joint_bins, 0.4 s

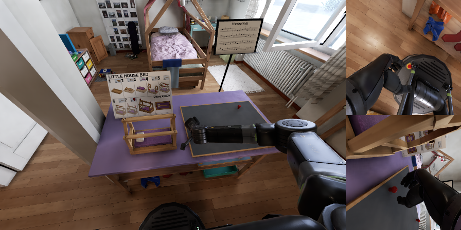R joints 63 41 -99 100 6 -64 55, 518 -203 820, 31 -45 -84, 89 45 8, 36, tips 12 21 124, 21 72 125, 4 72 125, -12 74 121, -28 75 109. L joints -33 19 -3 71 57 -31 35, 68 258 510, -6 -76 -65, -42 -57 71, 60, tips 15 -9 124, 21 -84 126, 4 -84 125, -12 -85 122, -28 -87 109. Torso joints 345. Base. Head -8 46. Camera 74 -11 1438, 68 -10 -73, -14 -99 0

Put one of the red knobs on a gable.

120 124 128 118 120 133 133 97 128 128 128 128 128 128 128 128 128 128 128 128 128 128 128 128 128 128 128 128 128 128 160 128 128 128 128 128 128 128 128 128 128 128 128 128 128 128 128 128 128 128 128 128
